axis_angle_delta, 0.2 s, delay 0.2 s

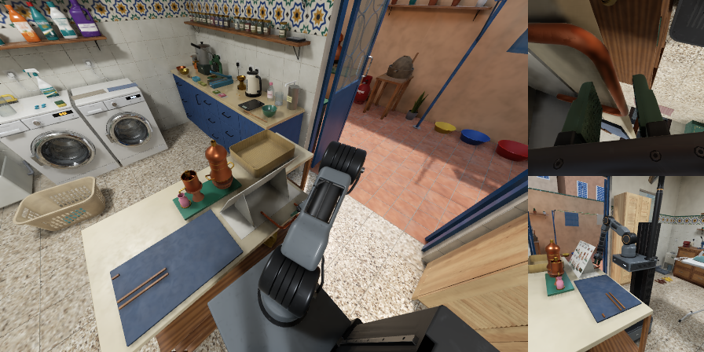R 274 -294 837, 38 44 -81, -89 -6 -45, 34. Base. Camera 4 117 1614, 55 -42 -72, -61 -80 0

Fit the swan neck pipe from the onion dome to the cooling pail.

position: -0.5 0.7 -0.3; rotation: -0.23 -0.95 -0.22 21.3
base: 0.0 0.0 -0.1
